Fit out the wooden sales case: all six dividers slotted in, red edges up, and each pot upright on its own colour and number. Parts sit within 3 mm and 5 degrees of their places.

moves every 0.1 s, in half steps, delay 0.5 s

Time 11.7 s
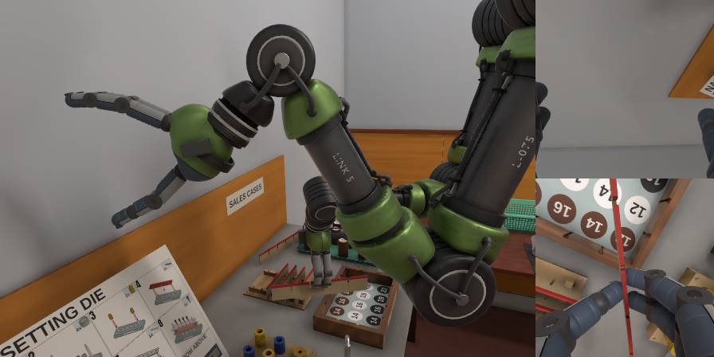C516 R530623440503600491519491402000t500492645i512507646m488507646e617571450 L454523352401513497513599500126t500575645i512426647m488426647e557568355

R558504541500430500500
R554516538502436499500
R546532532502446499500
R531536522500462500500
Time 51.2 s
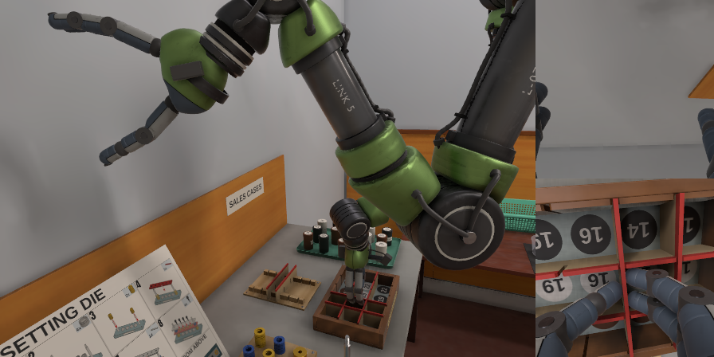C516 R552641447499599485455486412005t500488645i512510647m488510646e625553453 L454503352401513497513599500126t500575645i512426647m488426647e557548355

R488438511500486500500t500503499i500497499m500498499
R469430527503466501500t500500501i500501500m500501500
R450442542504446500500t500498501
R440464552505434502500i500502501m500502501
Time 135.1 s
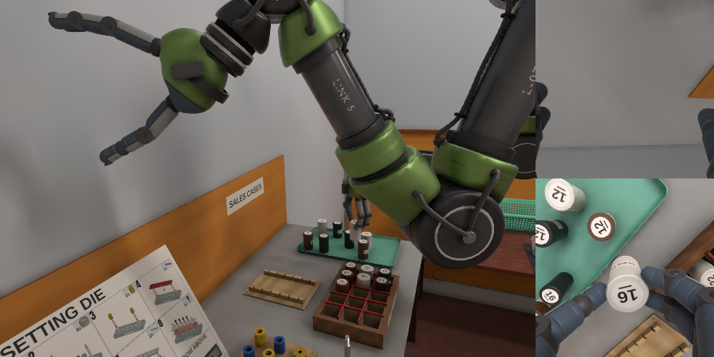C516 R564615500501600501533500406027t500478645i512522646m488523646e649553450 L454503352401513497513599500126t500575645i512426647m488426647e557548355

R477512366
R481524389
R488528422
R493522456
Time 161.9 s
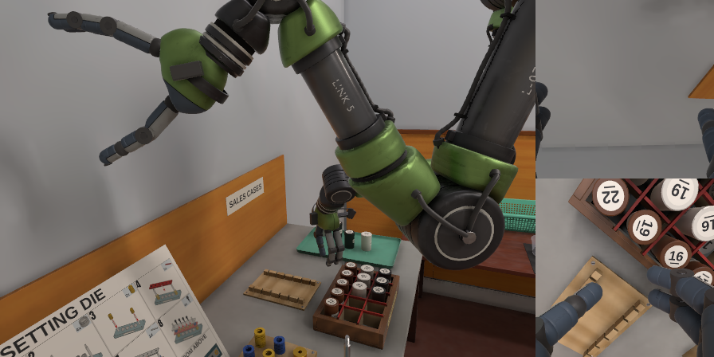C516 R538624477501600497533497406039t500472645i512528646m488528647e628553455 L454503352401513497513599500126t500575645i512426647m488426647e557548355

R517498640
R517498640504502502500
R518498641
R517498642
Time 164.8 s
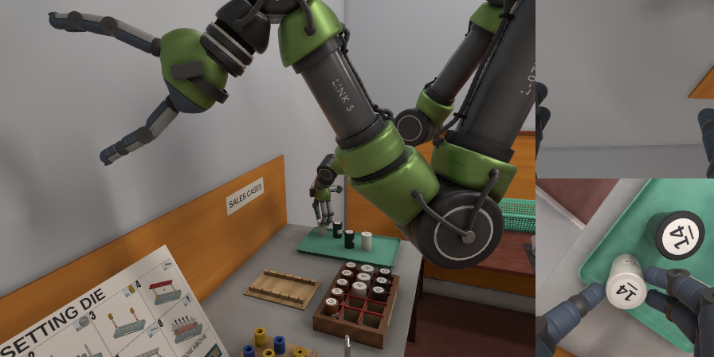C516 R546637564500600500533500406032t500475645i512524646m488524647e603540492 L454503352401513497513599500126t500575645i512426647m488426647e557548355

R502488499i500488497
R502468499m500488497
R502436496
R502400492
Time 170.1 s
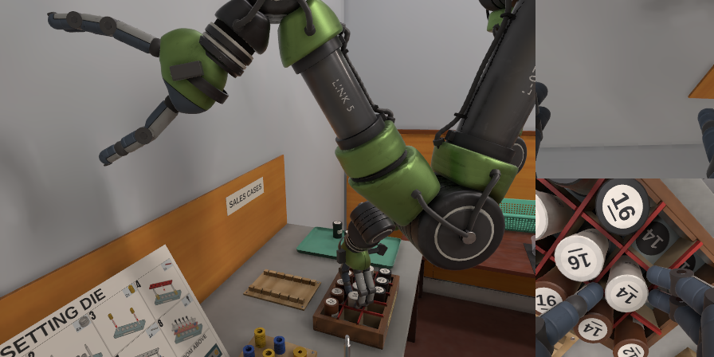C516 R550635442501600498533497406039t500472645i512528646m488528647e633554454 L454503352401513497513599500126t500575645i512426647m488426647e557548355

R547492632
R548496634
R548498634
R548500634
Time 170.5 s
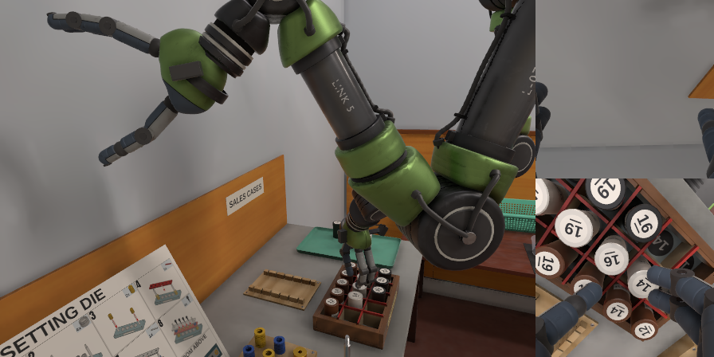C516 R553625453501600497533497406040t500471645i512528646m488528647e642554456 L454503352401513497513599501126t500575645i512426647m488426647e557548355

R548500634
R547500635504500502500
R548500636
R549500635
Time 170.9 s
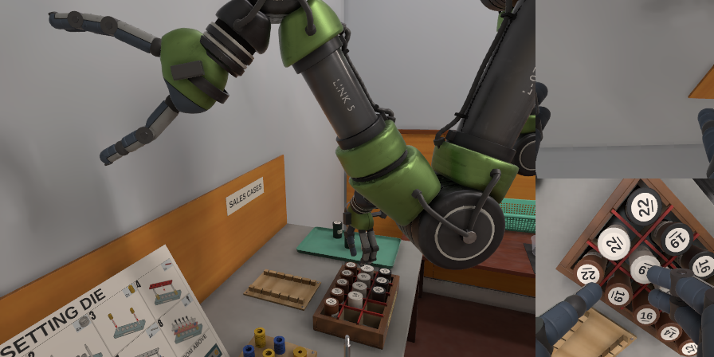C516 R561624474501600498533498406040t500471645i512528646m488528647e651553454 L454503352401513497513599500126t500575645i512426647m488426647e557548355

R549500635
R549502635
R547506635504500500500
R542516623
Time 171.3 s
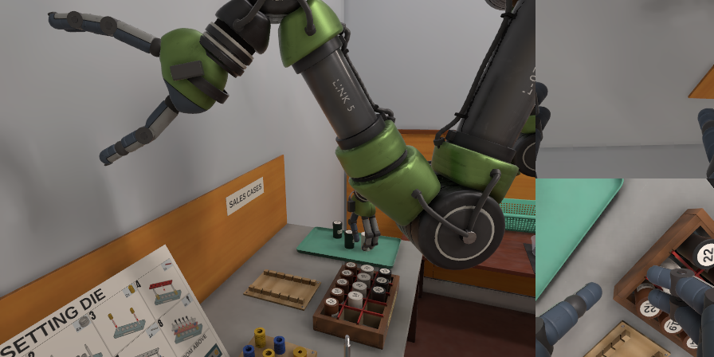C516 R568624496500600498534498406040t500471645i512528646m488528647e653552449 L454503352401513497513599500126t500575645i512426647m488426647e557548355

R536530599
R525534569
hold
hold
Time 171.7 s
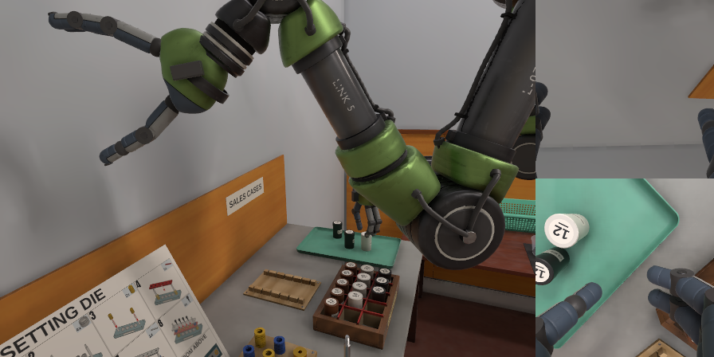C516 R575624517500600499534499406040t500471645i512528646m488528647e647553447 L454503352401513497513599500126t500575645i512426647m488426647e557548355

R502502503
hold
hold
R502516499
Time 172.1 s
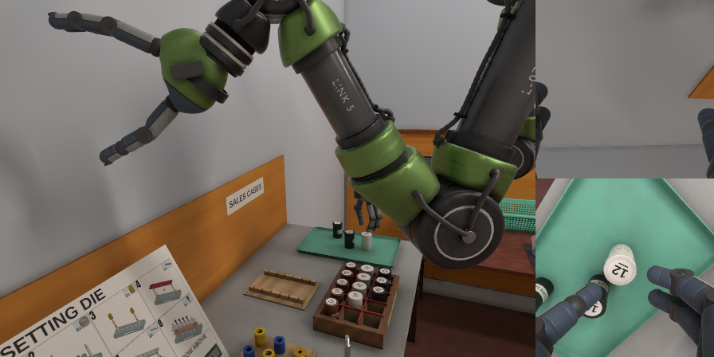C516 R580629530500600500534500406040t500471645i512528646m488528647e641553450 L454503352401513497513599500126t500575645i512426647m488426647e557548355

R502532499
R502544499
R502544499t500504500i500496500m500496500
R502534499t500505500i500495500m500495500
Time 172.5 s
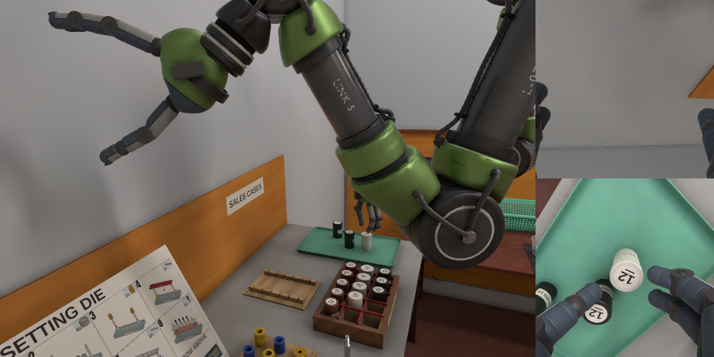C516 R580629531500600500534500406040t500471645i512528646m488528647e641553450 L454503352401513497513599500126t500575645i512426647m488426647e557548355

R502520499m500495500
Rt500505500i500495500m500495500
Rt500503499i500498499m500498499
R502502499t500508497i500494498m500494498
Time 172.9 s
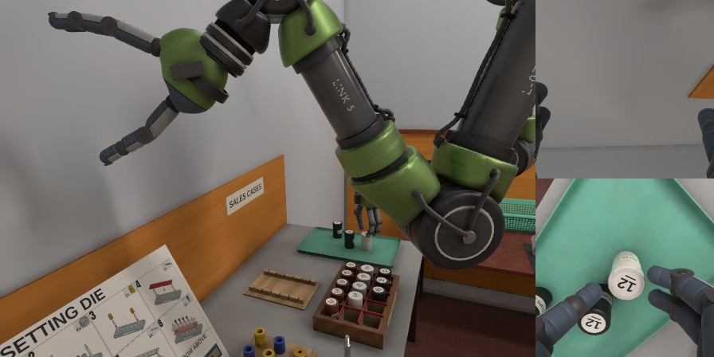C516 R580635531501600500534500406039t500472645i512527646m488528647e640554451 L454503352401513497513599500126t500575645i512426647m488426647e557548355

Rt500514495i500490497m500489497
Rt500515495i500489497m500488497
Ri500488497
R502488499m500488497
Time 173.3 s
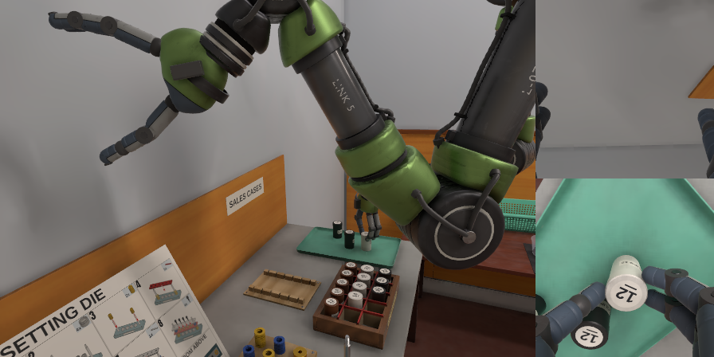C516 R580637531500600500534500406030t500476645i512523647m488523647e639554452 L454503352401513497513599500126t500575645i512426647m488426647e557548355

R502470499m500488496
R502440499
R500406496
R493394476
R482402444
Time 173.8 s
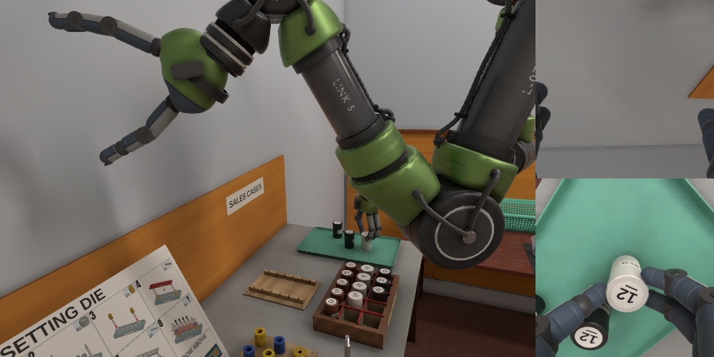C516 R580638531500600500534500406028t500478644i512522646m488523646e639554452 L454503352401513497513599500126t500575645i512426647m488426647e557548355

R470430411
R461460387
R457482375
R456494371
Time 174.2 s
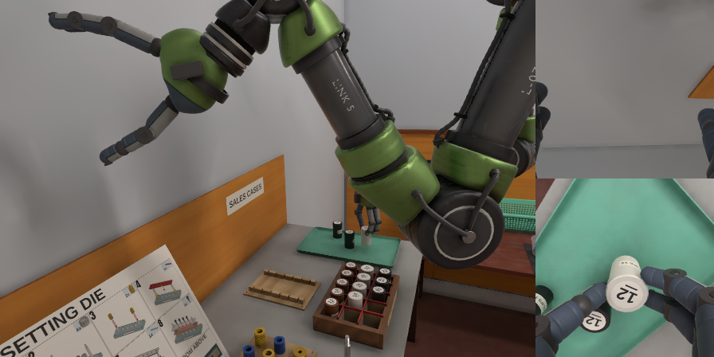C516 R580628530500600501533500406027t500478644i512522646m488522646e642553449 L454503352401513497513599500126t500575645i512426647m488426647e557548355

R455498369498502501500
R455500369
R455500369
R455500369
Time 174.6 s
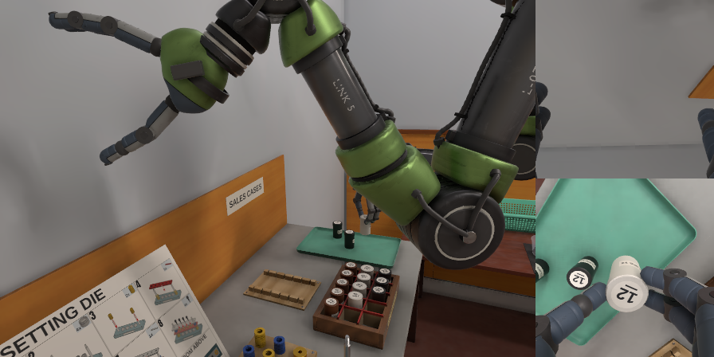C516 R575617517500600501534501406027t500478644i512522646m488522646e649552446 L454503352401513497513599500126t500575645i512426647m488426647e557548355

R454500370
R453500368
R454502367
R454500367
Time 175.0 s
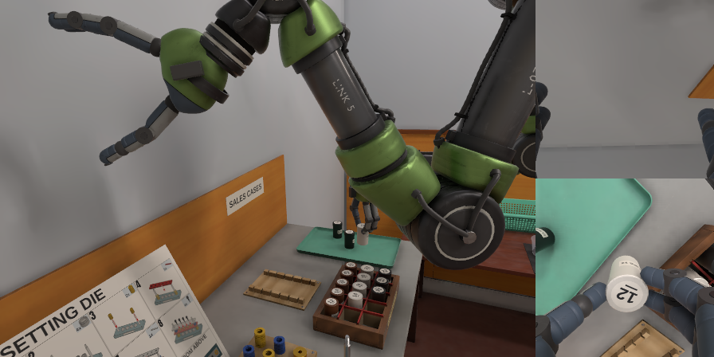C516 R567616496500600501533501406027t500478644i512522646m488522646e654552449 L454503352401513497513599500126t500575645i512426647m488426647e557548355

R455500369
R453500368
R454502367
R454504367
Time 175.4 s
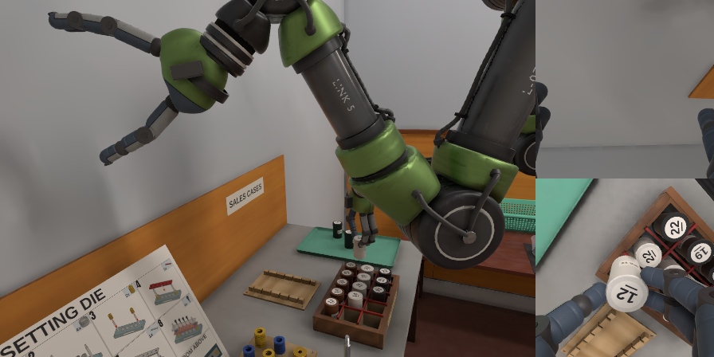C516 R560616475500600501533501405027t500478644i512522646m488522646e651553455 L454503352401513497513599500126t500575645i512426647m488426647e557548355

R459508379
R465516398
R476518426
hold
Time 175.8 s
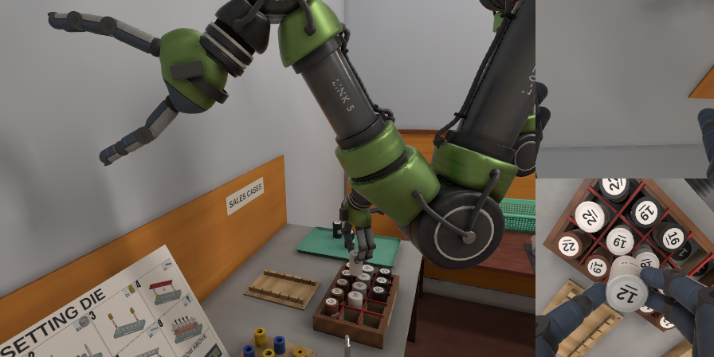C516 R552617454500600501533501405027t500478644i512522646m488522646e640554456 L454503352401513497513599500126t500575645i512426647m488426647e557548355

hold
hold
R503500501
hold
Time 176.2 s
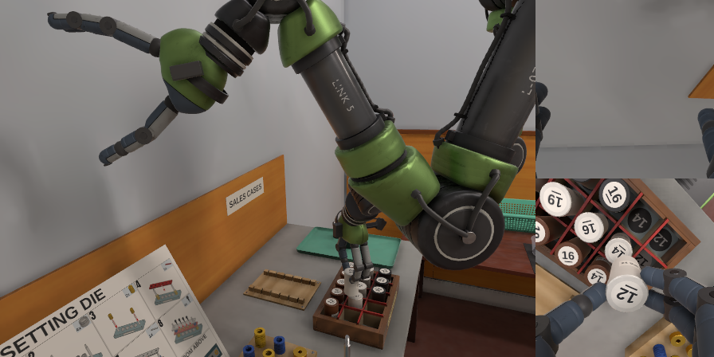C516 R545618435500600501533501406027t500478644i512522646m488522646e629553452 L454503352401513497513599501126t500575645i512426647m488426647e557548355

R501504502
R501528502497500499500
R502554503496500498500
R504576502
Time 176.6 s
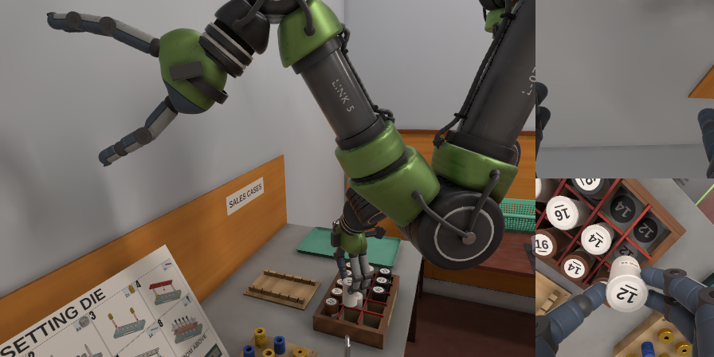C516 R544620432500600500533500406027t500478644i512522646m488522646e628553451 L454503352401513497513599500126t500575645i512426647m488426647e557548355

R504582502
R503568501
R503550501t500510497i500491497m500491497
R503528501t500503499i500497499m500497499
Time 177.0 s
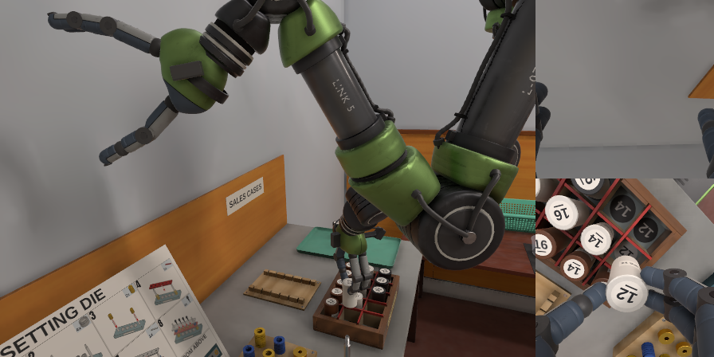C516 R544622432500600500533500405027t500478644i512522646m488522646e627553451 L454503352401513497513599501126t500575645i512426647m488426647e557548355

R503514501t500499500i500501500m500501500
Rt500498500i500502500m500502500
Rt500497500i500503500m500503500
Rt500497500i500503500m500503500
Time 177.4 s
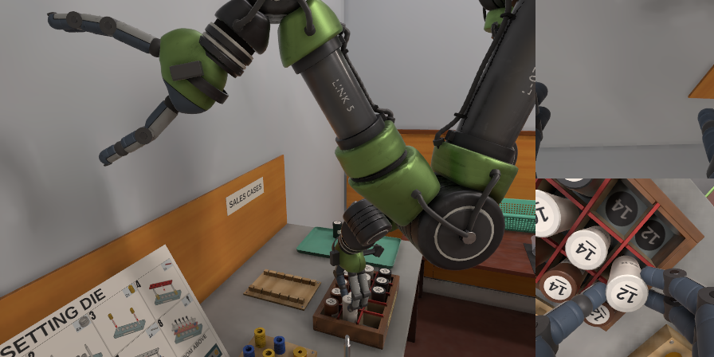C516 R544634432502600499533498406027t500478644i512522646m488522646e625553449 L454503352401513497513599500126t500575645i512426647m488426647e557548355

hold
Ri500503500m500502500
Rt500498500
R503484501t500498501
R503456501
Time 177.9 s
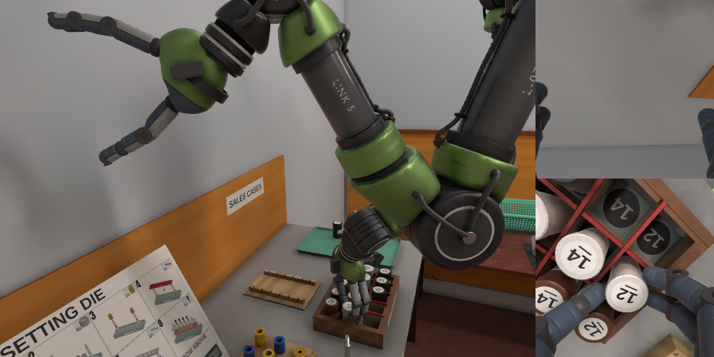C516 R544637432501600499533498406035t500474645i512525646m488526646e624553449 L454503352401513497513599500126t500575645i512426647m488426647e557548355

R506436522
R510432561
R515448604
R518468633
R520486645
R521494651
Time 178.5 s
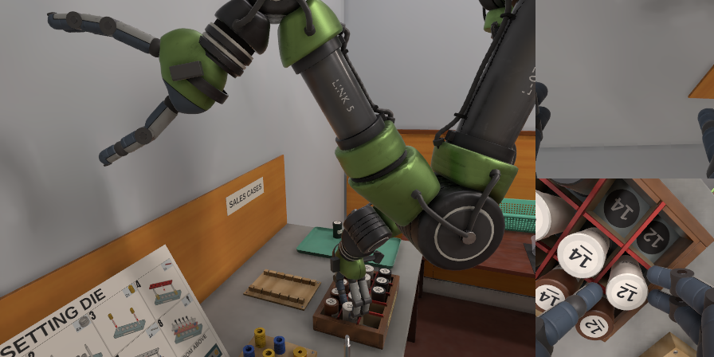C516 R544633432501600499533498406039t500471645i512528646m488527646e626553450 L454503352401513497513599501126t500575645i512426647m488426647e557548355

R521498651
R521500651
R521500651504500502500
R522500653
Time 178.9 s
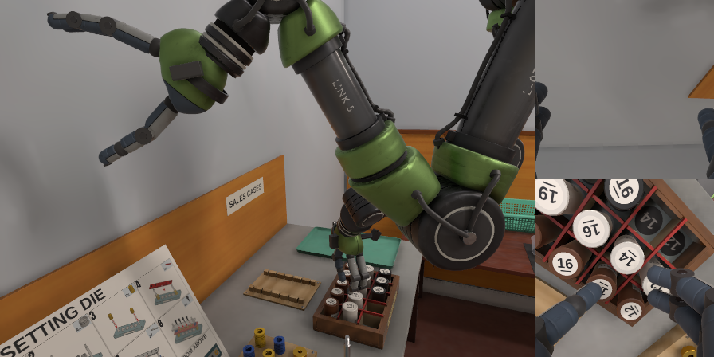C516 R546625447502600498533498406040t500471646i512528646m488527646e634554454 L454503352401513497513599500126t500575645i512426647m488426647e557548355

R521500654
R521498654
R520500652
R520500652
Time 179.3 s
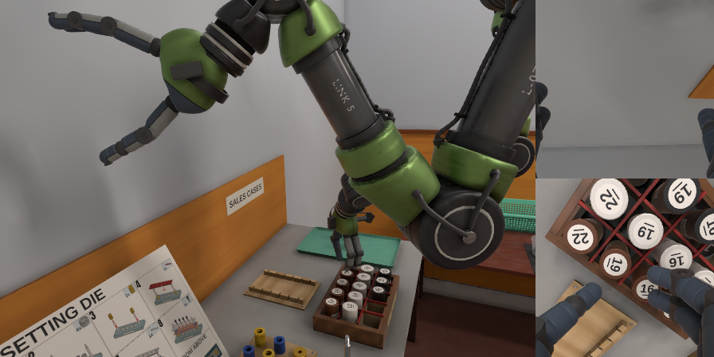C516 R549625472502600498533497406040t500471646i512528646m488527646e639554455 L454503352401513497513599500126t500575645i512426647m488426647e557548355

R520500652
R518498653
R521498654
R521498654503500501500
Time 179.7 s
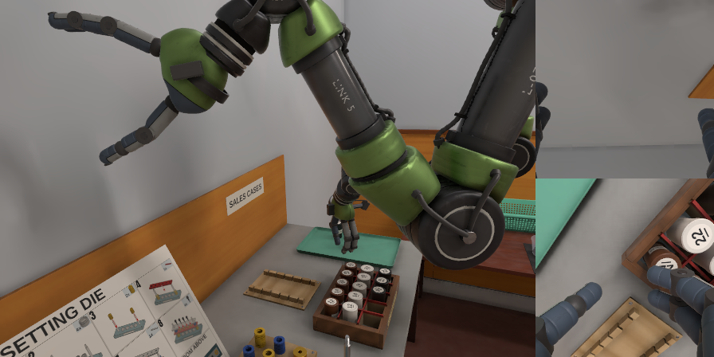C516 R552625496501600499533498406040t500471646i512528646m488527646e638554454 L454503352401513497513599500126t500575645i512426647m488426647e557548355

R521500654
R521502651
R519510639503500501500
R517522615
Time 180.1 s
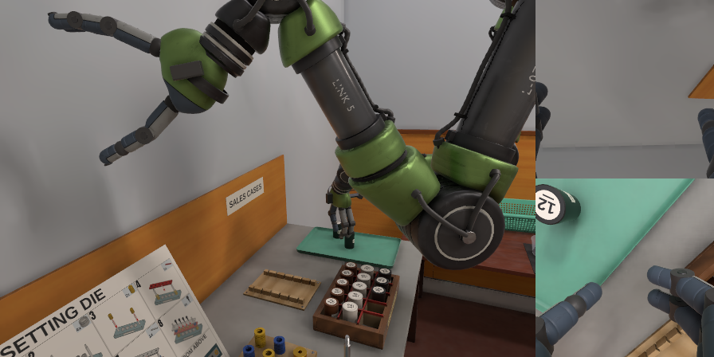C516 R555625520501600499533498406040t500471646i512528646m488527646e631553459 L454503352401513497513599500126t500575645i512426647m488426647e557548355

R513526580
R509518543
hold
R502500503
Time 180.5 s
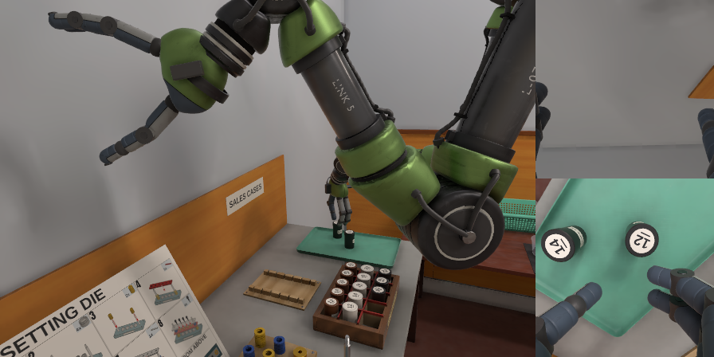C516 R558626545501600499533499406040t500471646i512528646m488527646e622551470 L454503352401513497513599500126t500575645i512426647m488426647e557548355

hold
hold
hold
hold
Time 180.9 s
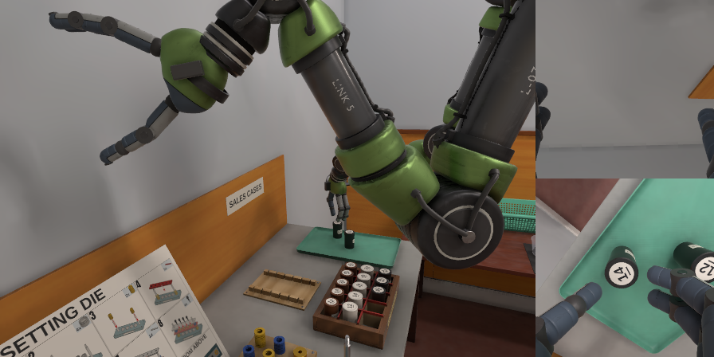C516 R560629557500600499533499406040t500471646i512528646m488527646e618549477 L454503352401513497513599500126t500575645i512426647m488426647e557548355

R502514499
R503530498
R503542498
R503542498t500504500i500496500m500496500
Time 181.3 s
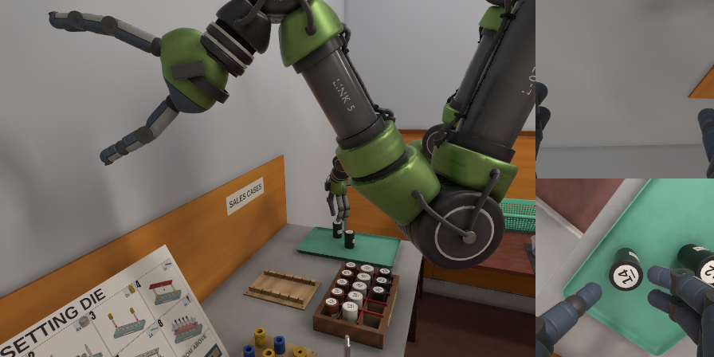C516 R559629558500600500533500406040t500471646i512528646m488527646e618549477 L454503352401513497513599500126t500575645i512426647m488426647e557548355

R503532501t500505500
R503520501t500505500i500496500m500495500
Rt500505500i500496500m500496500
Ri500496500m500496500
Rt500506498i500497499m500496499
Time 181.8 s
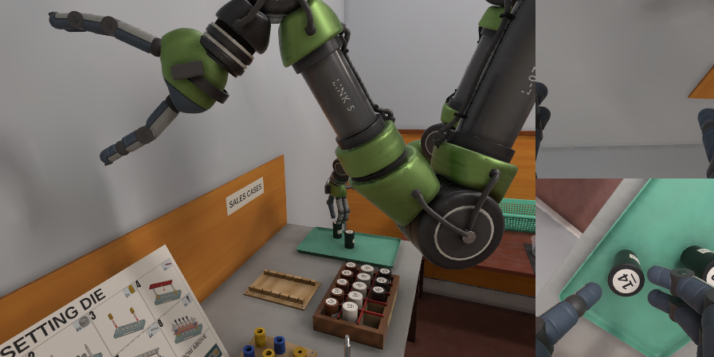C516 R560634558500600500533500406040t500471646i512528646m488527646e617548479 L454503352401513497513599500126t500575645i512426647m488426647e557548355

Rt500511496i500492498m500492498
Rt500516493i500489496m500488496
Rt500515494
R502488499t500515495i500488497m500486496
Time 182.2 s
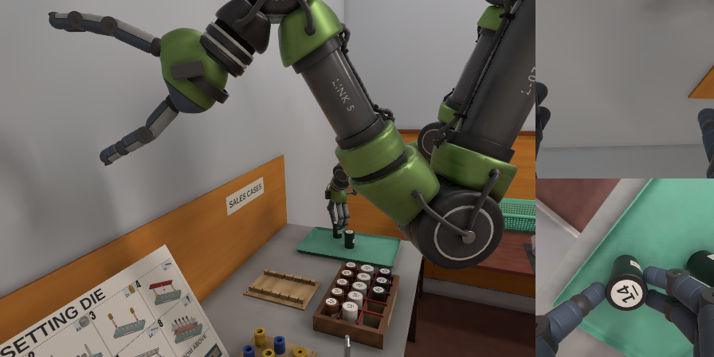C516 R560637558500600500533500406031t500476646i512524646m488523647e616548480 L454503352401513497513599500126t500575645i512426647m488426647e557548355

R502468499
R501438497
R502402495i500488496
R502390471
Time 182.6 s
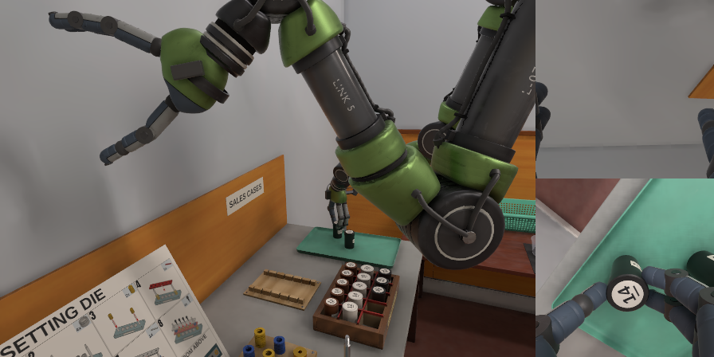C516 R560638558500600500533500406027t500479644i512523646m488523646e616548480 L454503352401513497513599500126t500575645i512426647m488426647e557548355

R502402435
R503432397
R500462371
R503482360
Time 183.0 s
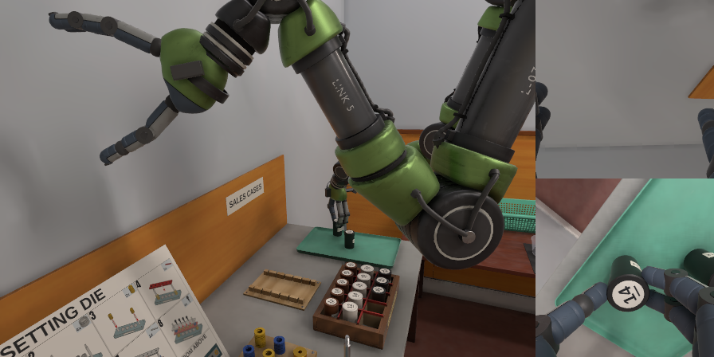C516 R560632558500600500533500406027t500479644i512522646m488523646e618549477 L454503352401513497513599500126t500575645i512426647m488426647e557548355

R503494356
R503498356
R503500356
R501500357
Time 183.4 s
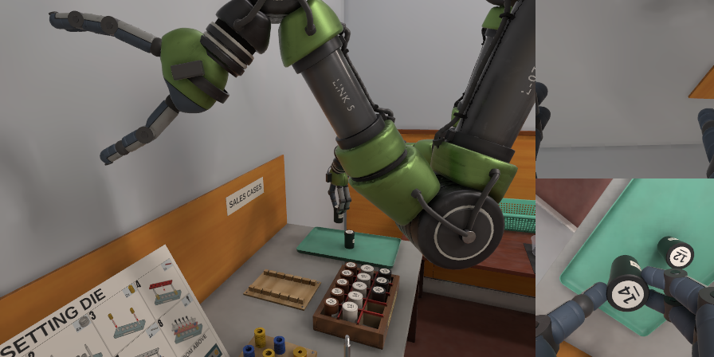C516 R560618548500600500533500406027t500478645i512522646m488523646e626552466 L454503352401513497513599500126t500575645i512426647m488426647e557548355

R504500357
R504500357
R504500357
R503500356
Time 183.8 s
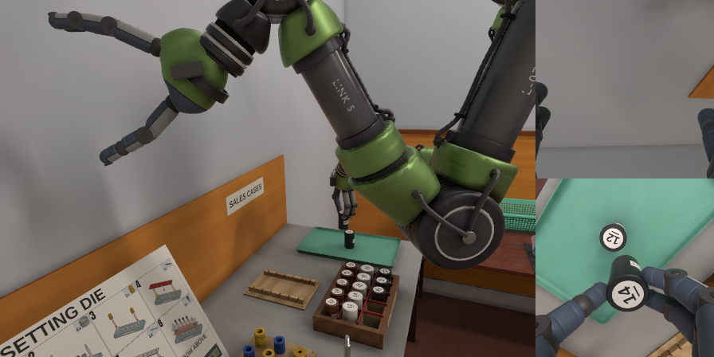C516 R560616525500600501533501406027t500478645i512522646m488523646e636554455 L454503352401513497513599500126t500575645i512426647m488426647e557548355

R501500357
R503500356
R501500357
R503502356
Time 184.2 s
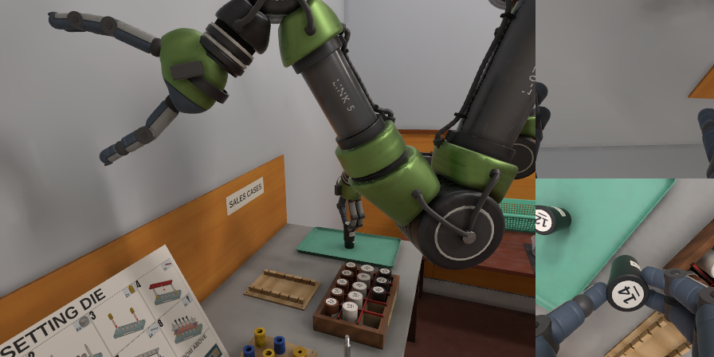C516 R560616502500600501533501406027t500478645i512522646m488523646e646553451 L454503352401513497513599500126t500575645i512426647m488426647e557548355

R503500356
R503502356
R503502356
R503510367
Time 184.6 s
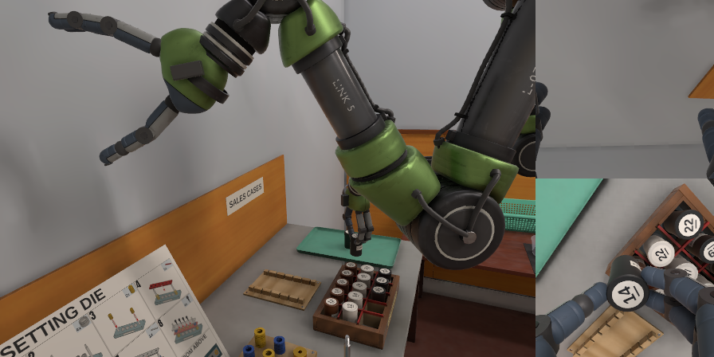C516 R560616479500600501533501406027t500478645i512522646m488523646e652552454 L454503352401513497513599500126t500575645i512426647m488426647e557548355

R502516386
R502520418
R501514453
hold
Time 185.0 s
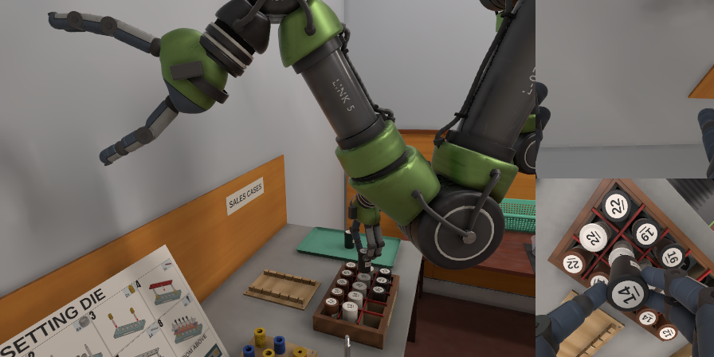C516 R560616456500600501533501406027t500478645i512522646m488523646e649553458 L454503352401513497513599500126t500575645i512426647m488426647e557548355

R502502495t500514496i500488496m500486495
hold
hold
R501528502496498500500
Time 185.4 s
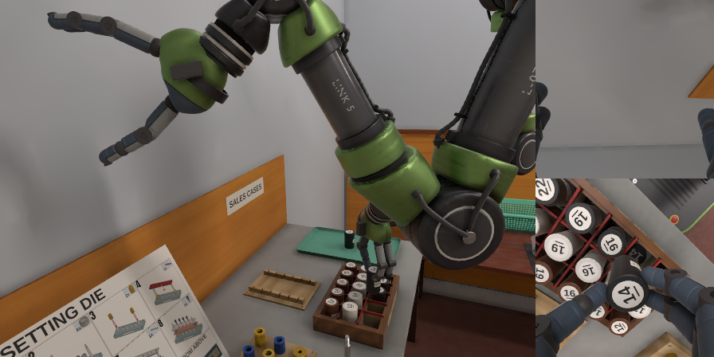C516 R560619438500600501533501406027t500478645i512522646m488523646e643553458 L454503352401513497513599500126t500575645i512426647m488426647e557548355

R499558503493498499500
R501582502
R501584502
R503568501
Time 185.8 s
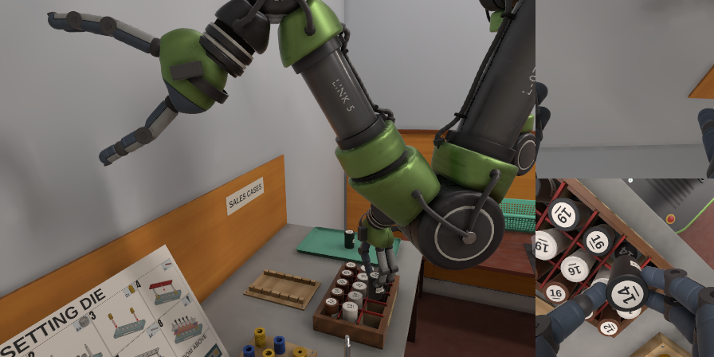C516 R560620437500600500533500406027t500478645i512522646m488522646e643553458 L454503352401513497513599500126t500575645i512426647m488426647e557548355

R503548501t500511497i500491498m500490497
R503528501t500504499i500497499m500497499
Rt500499500i500501500m500501500
R503506501t500498500i500502500m500502500
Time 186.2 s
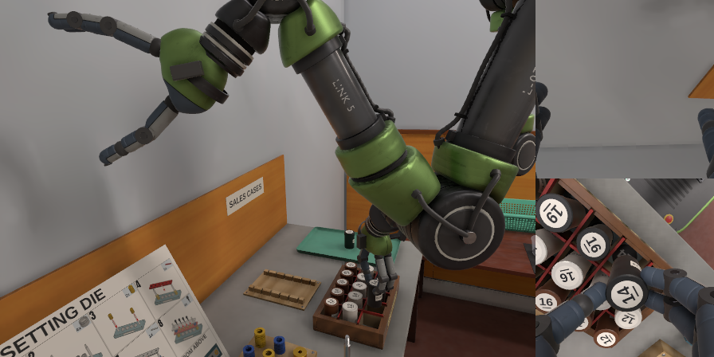C516 R560628437501600497534497406027t500478645i512522646m488522646e642554457 L454503352401513497513599500126t500575645i512426647m488426647e557548355

Rt500497500i500503500m500503500
Rt500496500i500503500m500503500
Ri500503500m500503500
Ri500501500m500501500
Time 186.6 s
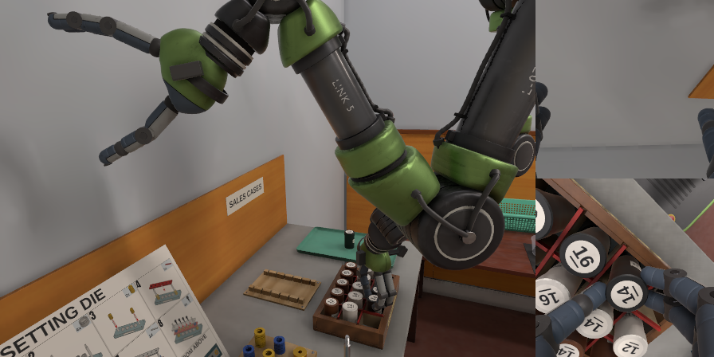C516 R560636437501600497534497406028t500477645i512522646m488523646e640554457 L454503352401513497513599500126t500575645i512426647m488426647e557548355

Rt500498500
R501484502
R501458502
R502434524t500499500i500501500
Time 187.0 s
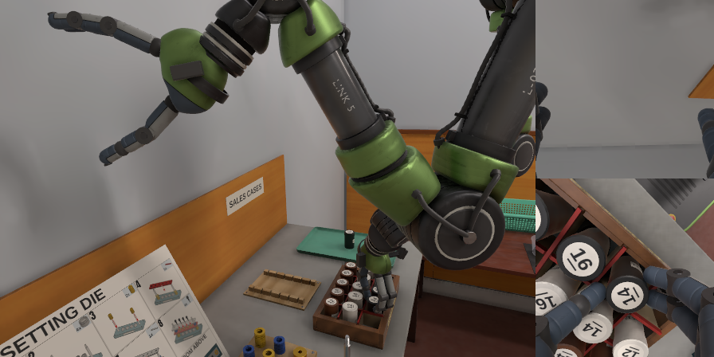C516 R560637437501600497534497406035t500474645i512525646m488526646e640554457 L454503352401513497513599500126t500575645i512426647m488426647e557548355

R506426559m500501500
R511438600
R512460627i500501500
R512480643
